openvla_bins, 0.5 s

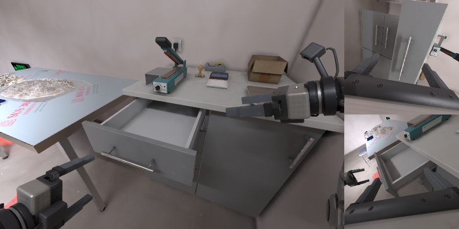R 174 -23 336, -70 6 71, 66 -30 69, 110. L -227 174 350, 32 -11 94, 15 -97 -17, 110. Camera 1149, 0 -85 -53

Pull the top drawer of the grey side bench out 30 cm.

128 128 128 128 128 128 255 127 128 128 128 128 128 255
